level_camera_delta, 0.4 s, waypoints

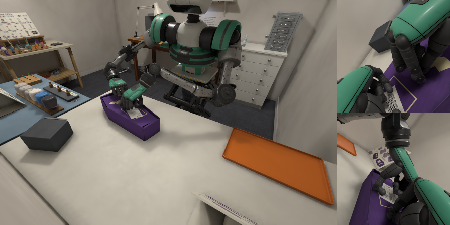R -201 416 652, 30 83 -47, 44 -56 -71, 0, tips 8 50 121, 19 44 123, 6 44 70, -10 41 63, -22 40 57. L -166 428 597, -7 99 -9, 88 11 47, 18, tips 16 -23 106, 17 -69 107, 6 -44 74, -10 -40 66, -21 -39 60. Base. Camera 1272, 2 59 81, 100 -3 0

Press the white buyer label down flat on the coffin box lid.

R499507499501500500501t507499501i501495498m500500500r500500500l500500500 L505488491499524499512t500508501i499491501m500500500r500500500l500500500 B500500500
